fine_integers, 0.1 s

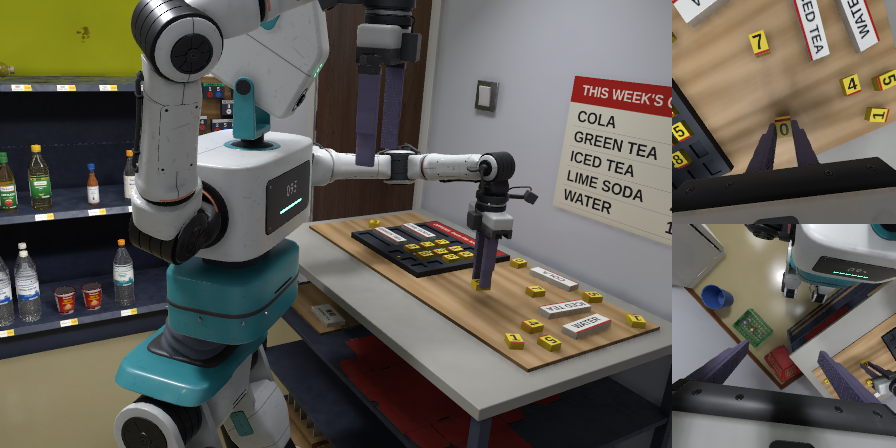R 340 -153 424, 0 0 -100, 0 100 0, 128. L 489 311 64, 1 0 -100, 49 -87 0, 27. Base. Camera 536 -972 584, -28 91 -31, 95 31 5
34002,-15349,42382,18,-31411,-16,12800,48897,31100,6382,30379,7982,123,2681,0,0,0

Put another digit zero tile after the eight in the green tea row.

33988,-15318,42391,19,-31413,-12,12800,47698,32591,7682,31168,3811,121,0,4,2,0
